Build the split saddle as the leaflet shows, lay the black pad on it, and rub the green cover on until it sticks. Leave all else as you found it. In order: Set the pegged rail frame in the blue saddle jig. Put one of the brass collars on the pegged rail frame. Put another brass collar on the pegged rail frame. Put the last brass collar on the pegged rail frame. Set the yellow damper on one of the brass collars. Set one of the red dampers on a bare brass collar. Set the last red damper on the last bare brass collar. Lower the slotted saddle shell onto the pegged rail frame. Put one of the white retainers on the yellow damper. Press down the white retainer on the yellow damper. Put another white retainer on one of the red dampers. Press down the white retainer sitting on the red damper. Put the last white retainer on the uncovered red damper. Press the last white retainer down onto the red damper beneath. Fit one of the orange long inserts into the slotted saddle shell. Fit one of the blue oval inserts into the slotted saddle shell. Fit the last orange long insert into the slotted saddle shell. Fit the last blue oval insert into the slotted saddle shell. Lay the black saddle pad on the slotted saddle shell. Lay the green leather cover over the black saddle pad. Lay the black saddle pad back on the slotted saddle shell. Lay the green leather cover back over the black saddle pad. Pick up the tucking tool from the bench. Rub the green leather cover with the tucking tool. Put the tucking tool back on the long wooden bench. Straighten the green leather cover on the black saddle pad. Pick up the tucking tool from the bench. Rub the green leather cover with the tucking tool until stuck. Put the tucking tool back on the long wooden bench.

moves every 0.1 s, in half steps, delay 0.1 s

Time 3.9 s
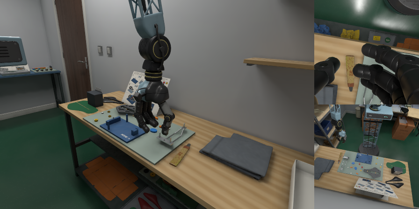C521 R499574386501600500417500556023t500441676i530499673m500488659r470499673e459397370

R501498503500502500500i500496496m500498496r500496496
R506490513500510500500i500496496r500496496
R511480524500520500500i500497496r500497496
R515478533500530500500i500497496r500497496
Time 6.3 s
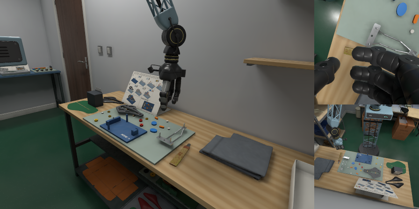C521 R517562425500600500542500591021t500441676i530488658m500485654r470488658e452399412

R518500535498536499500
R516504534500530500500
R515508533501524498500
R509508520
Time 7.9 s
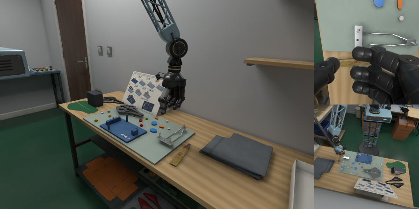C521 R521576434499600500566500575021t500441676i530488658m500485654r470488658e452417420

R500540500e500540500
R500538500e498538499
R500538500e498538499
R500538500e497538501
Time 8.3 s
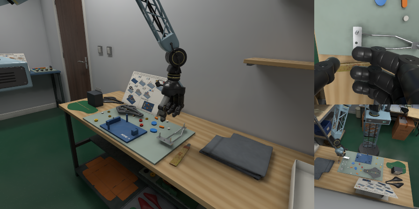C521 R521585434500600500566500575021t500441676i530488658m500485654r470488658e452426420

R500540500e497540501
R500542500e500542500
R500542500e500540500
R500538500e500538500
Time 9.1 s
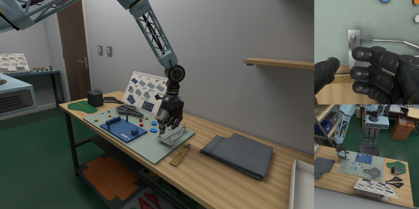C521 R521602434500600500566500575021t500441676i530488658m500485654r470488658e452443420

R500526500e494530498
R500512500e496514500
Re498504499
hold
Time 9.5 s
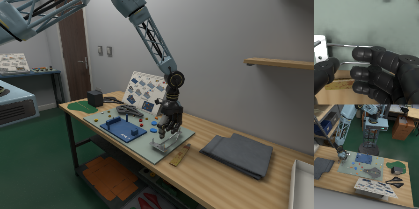C521 R521607434500600500566500575021t500441676i530488658m500485654r470488658e451447420

hold
hold
R489488484
R478478467
R468480449
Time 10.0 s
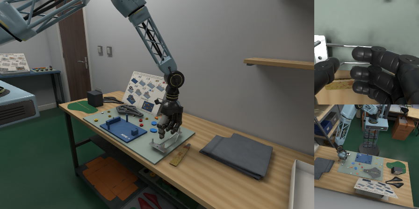C521 R520605432500600500566500575021t500441676i530488658m500485654r470488658e449444417

R462498440
R468514449
R478522464
R489516484
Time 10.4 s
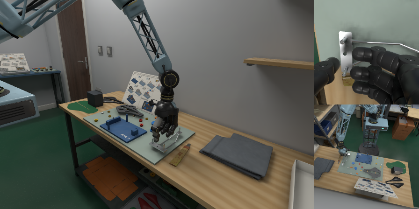C521 R513606421500600500566500575021t500441676i530488658m500485654r470488658e449441412

hold
hold
hold
R496514500
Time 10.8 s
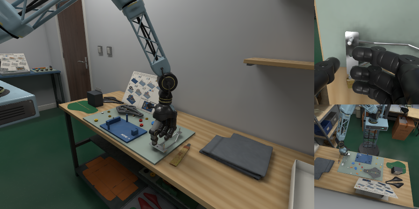C521 R512607420500600500566500575021t500441676i530488658m500485654r470488658e450441411

R494526498
R496534500
R498534499
R500530500
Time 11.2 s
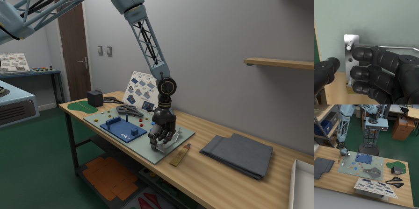C521 R511613420499600500566500575021t500441676i530488658m500485654r470488658e453445412

R500524500
R497514498
R496506495
R496502495
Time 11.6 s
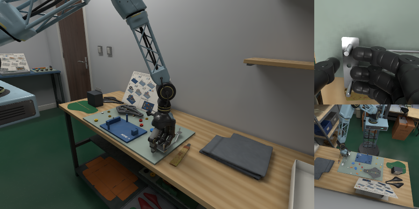C521 R511617419500600500566500575021t500441676i530488658m500485654r470488658e455447412

hold
hold
Rr500499499
Rt500512500
Rt500513501r500498498
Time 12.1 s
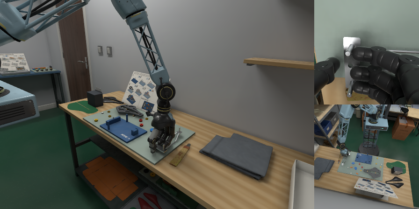C521 R511617419500600500566500575019t500443676i530488658m500485654r470488658e455447412

Rt500512501
Rt500511501
Rt500511501i500499499r500498499
Rt500512500
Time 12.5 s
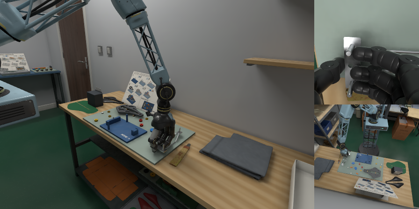C521 R511617419499600500566500575009t500453677i530489658m500485654r470488658e455447412

Ri500498498r500497499
Ri500496497
Ri500495496r500496498
Ri500494495r500495497
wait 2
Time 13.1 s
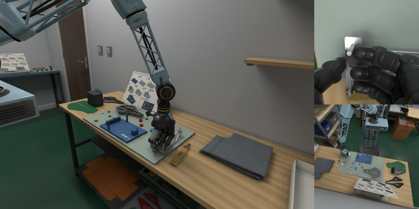C521 R511617419499600500566500575008t500454678i530489658m500485654r470488659e455447412

R499484502
R495468504501502498500
R483456513501512498500
R468454525501522498500
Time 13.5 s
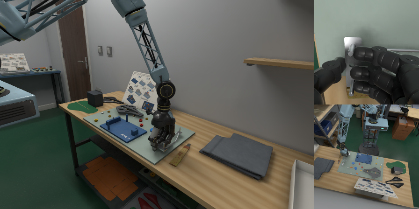C521 R510613419500600500567500574008t500454678i530489658m500485654r470489660e451443412

R456460536501530498500
R447470542500536500500
R444478543500538500500
R445482546501538498500
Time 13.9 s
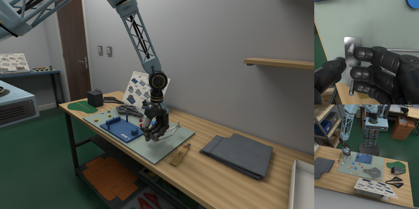C521 R500606427501600501583499556008t500454678i530489658m500485654r470489660e441436420

R443486545501538498500
R443488545501536498500
R442490546499536497500
R442490546498538499500
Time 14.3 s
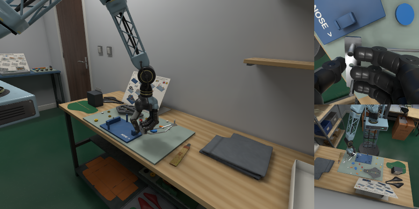C521 R488603437502600501595498531008t500454678i530489658m500485654r470489660e430432429

R441492545500538500500e442494553
R443494545501538498500e442494551
R443494545499538497500e441496545
R442494546499536497500e439498544
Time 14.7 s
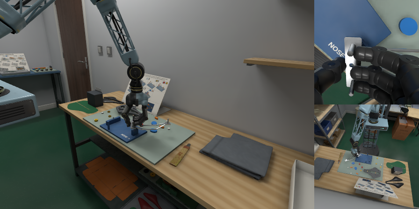C521 R476602447503600500600497502008t500454678i530489658m500485654r470489660e417431439

R442496546499536497500e435500546
R442498546499538497500
R443500545498538499500
R443500545498538499500
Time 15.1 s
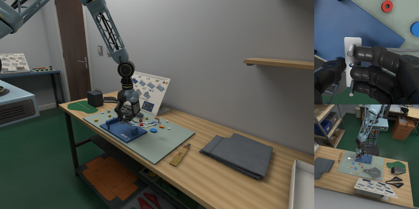C521 R463601457504600499596496474008t500454678i530489658m500485654r470489660e403431449

R442502546499536497500
R442502546499536497500
R443504545499538497500
R446508544497536498500
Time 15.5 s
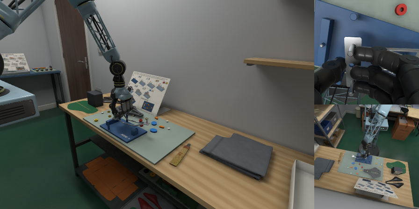C521 R451602467505600498585495448008t500454678i530489658m500485654r470489660e389433458

R456516536498526499500
R467522526498514499500
R484514511
hold
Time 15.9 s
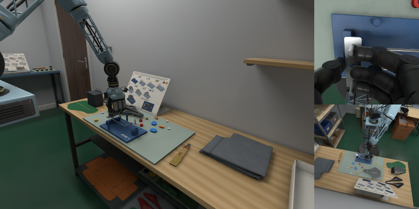C521 R442606474505600496575494434008t500454678i530489658m500485654r470489660e380438464

hold
hold
R500506504502500504500
R497512508504500505500
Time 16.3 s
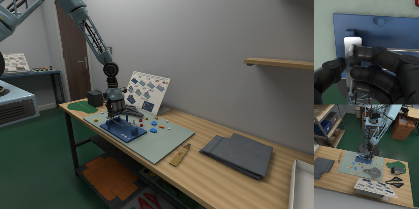C521 R442606474504600496575494435008t500454678i530489658m500485654r470489660e382438464

R500516504502500504500
R499514502
R499514502
R502512501
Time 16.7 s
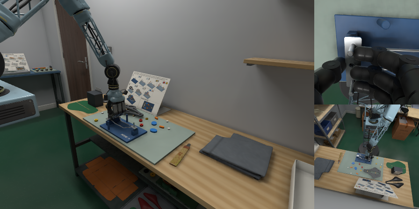C521 R442610476502600498575497434008t500454678i530489658m500485654r470489660e386440464

R500512500i500498499r500498497
R500508500i500496498
R500504500i500495497
R500502500i500494496r500495495
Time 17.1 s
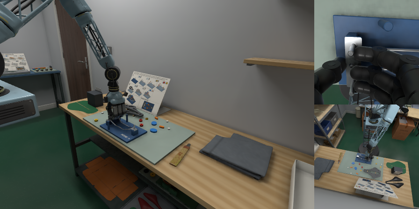C521 R442612476502600498575497434008t500454678i530490659m500485654r470490659e387441465

R500502500r500493494
Ri500493495
hold
hold
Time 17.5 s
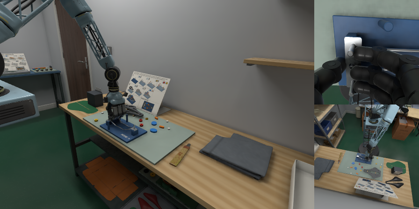C521 R442612476502600498575497434008t500454678i530489659m500485654r470490658e388441465

Rt500484500i500498498r500497499
Ri500496497r500495498
Rt500485499i500496496r500494497
R497500501t500485498i500496496
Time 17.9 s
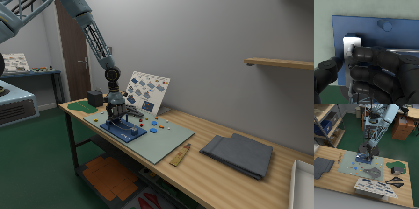C521 R442612475502600498575497434021t500441678i530488658m500485654r470488658e388441465

R497500501t500491499i500496497r500495496
Rt500495499r500496496
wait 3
R500498500
R501492498
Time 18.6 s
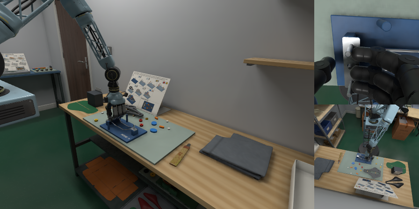C521 R442612475502600498575497434029t500433677i530487657m500485654r470487657e388441465

R502476497
R501458498t500501500i500503502r500503502
R501440498i500506504r500505504e462470481
R502434497t500502500i500505504e457466478
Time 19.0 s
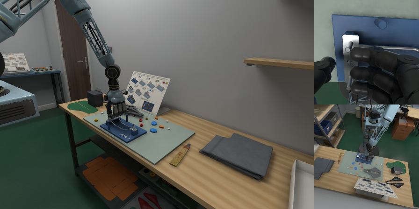C521 R443606475502600498576497434029t500433677i530487657m500485654r470487657e383436462

R502456497t500503500i500501501r500501501
Rt500504500i500498499r500499499
Rt500504500
hold
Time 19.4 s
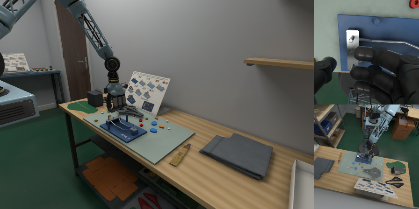C521 R443599474502600498575497434026t500436677i530489659m500485654r470489659e380433460

R500494500t500504499i500535521m500517504r500534521
R507468504500494500500t500507499i500622509m500541506r500622509
R515440510500486500500t500509499i500630492r500630492
R533422519502476501500t500511500
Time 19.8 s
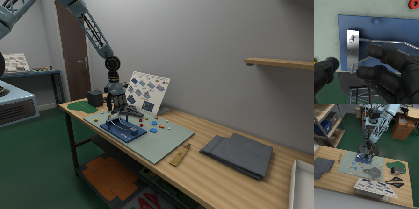C521 R444594475502600498578497437045t500442676i530563684m500510659r470563685e377429457

R552422533501468503500t500511495
R573440546499466502500t500512490
R584462554499466502500t500512486i500503498
R589488554501466503500t500510487
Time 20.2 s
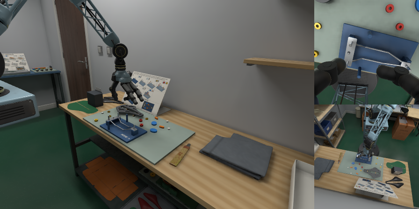C521 R456579483502600498590498456046t500457669i530624657m500526660r470624657e382428454

R591508555502468501500t500510491e562544525
R584530551502468501500t500509496e565554532
R574548547502468501500t500498503m500497499
R564564541503468499500t500501502i500495504m500489495r500495504
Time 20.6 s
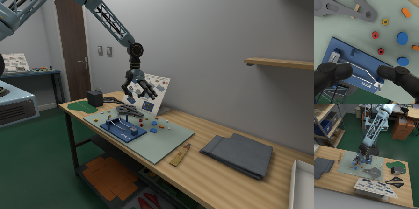C521 R475582494501600498598499480034t500469657i530625657m500526660r470625657e396439460

R554574534503470499500t500504500i500500499m500501500r500501500
R541582526503472499500i500501499m500504501r500501499
R532586520503472499500t500504498
R524588515503472499500m500502501
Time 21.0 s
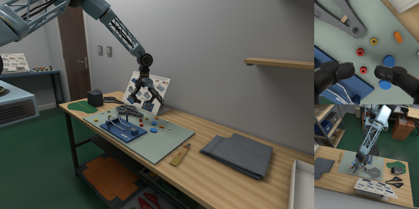C521 R485598501500600499600500503031t500471659i530624657m500525659r470624657e410453465

R515584510503474499500
R507576504503478499500
R503564502503482499500
R502548501e517530506
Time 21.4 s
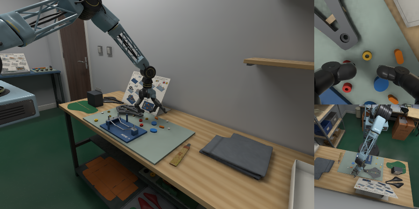C521 R489615503500600499598500521031t500472658i530625657m500526660r470625657e418464467

R500534500502498501500e507522507
R498518499
hold
hold
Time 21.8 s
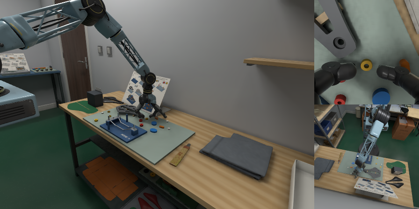C521 R489622503500600500597500523031t500472658i530625657m500526660r470625657e419467468

R500508500t500502500m500498500
R501514498t500505500m500495500
R501512498
Rt500504500m500495500
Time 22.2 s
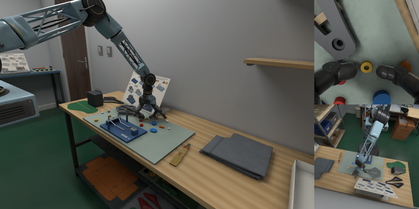C521 R489623503500600500597500523025t500475658i530625657m500523660r470625657e420468468

R500500500t500503500m500495500
Rt500503500m500495500
Rt500503500m500495500
Rt500504500m500495500
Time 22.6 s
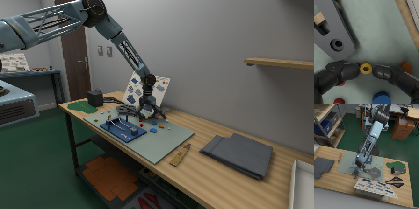C521 R489624503500600500597500523016t500478658i530625657m500517660r470625657e420468468

Rt500504500m500499500
Rt500500499i500499501m500498499r500499501
Rt500501498i500493506m500495497r500494505
Rr500493506
Rt500503499i500492506m500494498r500492506
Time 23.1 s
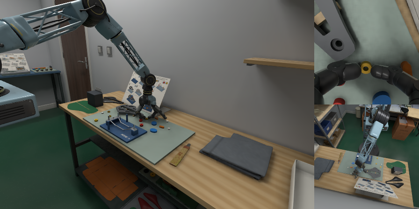C521 R489623503500600500597500523013t500479658i530621660m500516660r470622659e420468468

R500498500t500503499i500492506m500495498r500492506
R499486497i500492506r500492506
R498472492i500492505r500492505
R492460471500498500500t500504498i500492505r500492505
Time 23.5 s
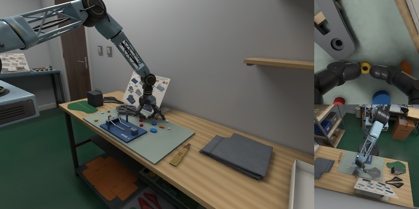C521 R489622502500600500597500523012t500479658i530612667m500515660r470612667e419466467

R486456448i500492505r500492505
R479456425500498500500i500492504r500494504
R475454408500496500500r500494504
R473454400
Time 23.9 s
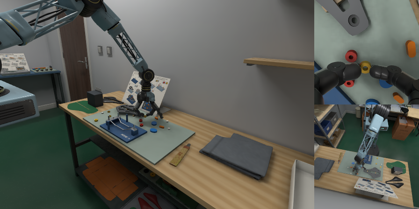C521 R485613490500600500597500525012t500480658i530601673m500515660r470603672e418451459

R472456399499496502500
R472460399
R472464399499496502500
R474468403
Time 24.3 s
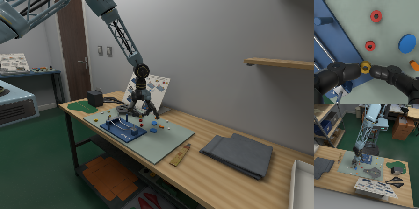C521 R479603468500600501596499528012t500480658i530600673m500515660r470600674e418436445

R477474410499498502500e496458455
R479486428497498501500e497472467
R485496445497498501500e503484476
R493500470
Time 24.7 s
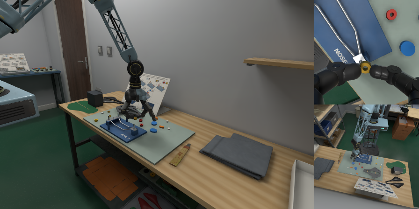C521 R474599450501600501596499530012t500480658i530600673m500515660r470600674e418429436

hold
hold
hold
R502510501
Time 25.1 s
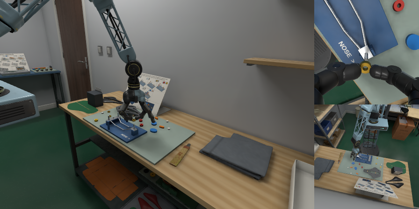C521 R474599448500600500595500530012t500480658i530600673m500515660r470600674e418429436

R502518501
R501520503
R501516503
R500512500
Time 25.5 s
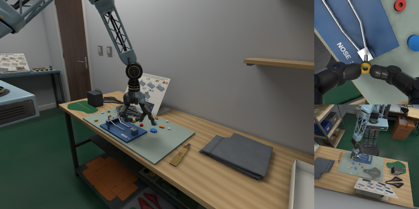C521 R474603448500600500595500530012t500480658i530600673m500515660r470600674e421432437

R500510500
R500512500
R500514500
R500518500
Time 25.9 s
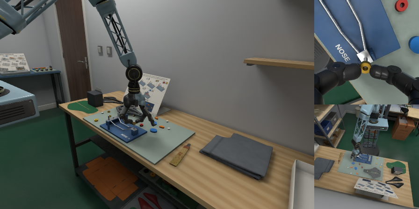C521 R474605448500600500595500530012t500480658i530600673m500515660r470600674e423433438

R500520500
R500522500
R500520500
R500516500
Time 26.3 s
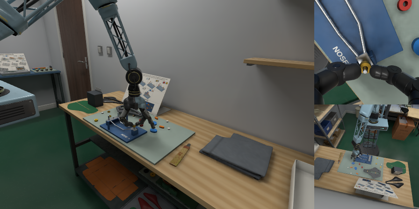C521 R474610448500600500595500530012t500480658i530600673m500515660r470600674e426436439

R500512500
hold
R500502500
hold
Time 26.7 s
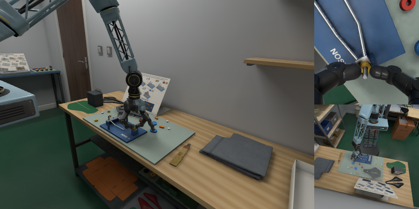C521 R474612448500600500595500530012t500480658i530600673m500515660r470600674e427437439

hold
Rt500503499m500497499
Rt500501500m500499500
R500498500t500499500m500501500
hold
Rt500498500m500502500
